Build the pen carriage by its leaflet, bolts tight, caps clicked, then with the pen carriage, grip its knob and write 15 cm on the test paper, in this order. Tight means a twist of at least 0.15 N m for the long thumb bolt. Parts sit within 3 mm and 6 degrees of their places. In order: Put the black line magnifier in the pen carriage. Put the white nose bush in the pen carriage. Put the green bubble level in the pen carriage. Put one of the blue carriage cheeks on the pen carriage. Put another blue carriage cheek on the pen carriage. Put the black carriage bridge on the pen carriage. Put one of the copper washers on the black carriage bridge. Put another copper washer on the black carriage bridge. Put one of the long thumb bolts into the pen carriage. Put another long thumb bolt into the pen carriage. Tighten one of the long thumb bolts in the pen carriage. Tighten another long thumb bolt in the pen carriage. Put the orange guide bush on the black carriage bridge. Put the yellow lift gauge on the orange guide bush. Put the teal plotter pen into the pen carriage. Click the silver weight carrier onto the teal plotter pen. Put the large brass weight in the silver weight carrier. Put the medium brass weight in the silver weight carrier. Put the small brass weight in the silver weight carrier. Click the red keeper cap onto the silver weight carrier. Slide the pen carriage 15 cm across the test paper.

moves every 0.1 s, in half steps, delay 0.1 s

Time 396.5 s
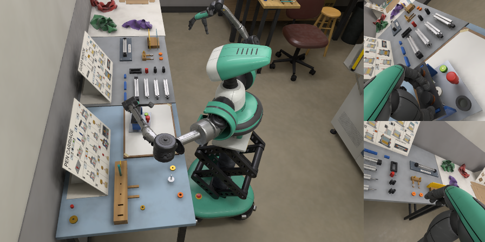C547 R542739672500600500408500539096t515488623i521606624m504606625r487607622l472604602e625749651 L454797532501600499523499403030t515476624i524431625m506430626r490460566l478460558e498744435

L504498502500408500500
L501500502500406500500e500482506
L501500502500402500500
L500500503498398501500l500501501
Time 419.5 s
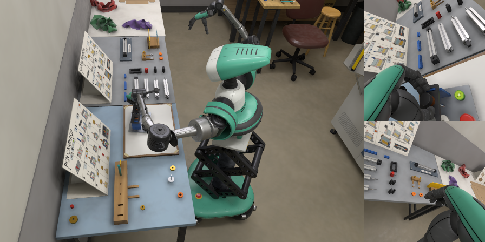C547 R542739672500600500408500539096t515488623i521606624m504606625r487607622l472604602e624749651 L454797550500600500553500416030t515476624i523431626m506431625r490460566l478461560e490740449

L500500503499400498500
L498500501497390500500
L498498501497384500500e475472592
L498500501497384503500t500498500i500502500m500502500
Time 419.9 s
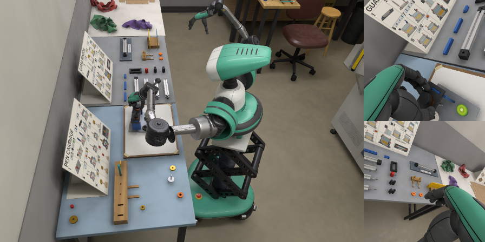C547 R542739672500600500408500539096t515488623i521606624m504606625r487607622l472604602e624749651 L454797550501600501592499462030t515476624i523431626m506431625r490460566l478461560e487739456

L498498501497400503500t500494500i500506500m500505500
L500500500497422500500
L500500497497452500500t500495500i500505500m500505500
L502500499497478500500t500499499i500501499m500501499
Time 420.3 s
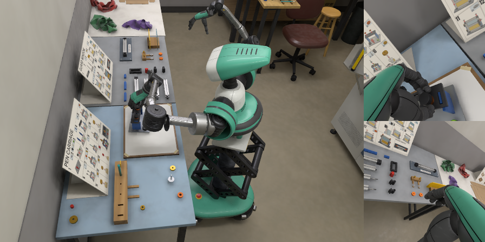C547 R542739672500600500408500539096t515488623i521606624m504606625r487607622l472604602e624749651 L454797551500600501594500534021t515471624i524436626m506434626r490460566l478461560e483736475

L502498499497504500500t501493498i500503499m500504498r500500498l501500499
L502500499499526498500t501487496i499506498m499506497r500500497l501500497e503494479
L502498499500560500500t501486496i499507498m499508497r500500497
L502498499500590500500i499508498r500500497l501500497
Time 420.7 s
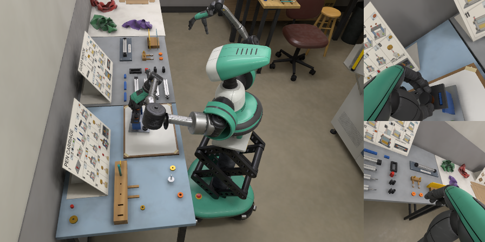C547 R542739672500600500408500539096t515488623i521606624m504606625r487607622l472604602e624749651 L454797551500600500596500527018t515469624i524437625m506435625r490460564l479461558e484736471

L502498499501608502500t501487496r500500497l501499497e519510402
L502498499503612500500r500500497
L502498499503610500500r500500497l500500498
L500496500501608502500t500487496r500499497l500500498
